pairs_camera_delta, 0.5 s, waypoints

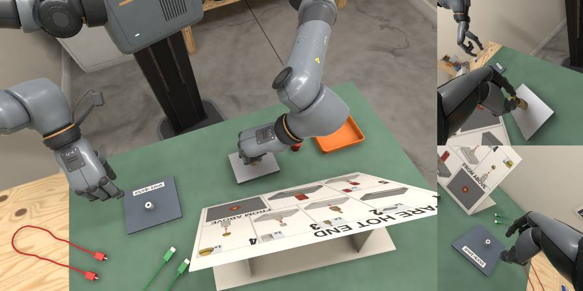R -237 89 557, 13 49 86, 42 76 -50, 20, tips 17 21 124, 26 71 125, 6 44 75, -13 40 67. L 87 19 619, 6 45 89, 100 -8 -3, 1, tips 16 -34 123, 24 -57 125, 6 -44 71, -13 -40 62. Base. Camera 653, -11 -45 -88

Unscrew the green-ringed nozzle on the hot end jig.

R: position x=+0 y=+0 z=+0 rotation rx=-0.1 ry=+0.0 rz=+0.0 grip=+1 thumb thumb_x=+0 thumb_y=+0 thumb_z=+0 index index_x=+0 index_y=-1 index_z=+0 middle middle_x=+0 middle_y=+0 middle_z=+0 ring ring_x=+0 ring_y=+0 ring_z=+0 | L: position x=+5 y=-2 z=+0 rotation rx=-6.4 ry=-24.1 rz=-47.6 grip=-1 thumb thumb_x=+3 thumb_y=-12 thumb_z=-4 index index_x=-1 index_y=+14 index_z=-6 middle middle_x=+0 middle_y=+0 middle_z=-6 ring ring_x=+0 ring_y=-1 ring_z=-4 | base forward=+0 left=+0 turn_left=+0.0
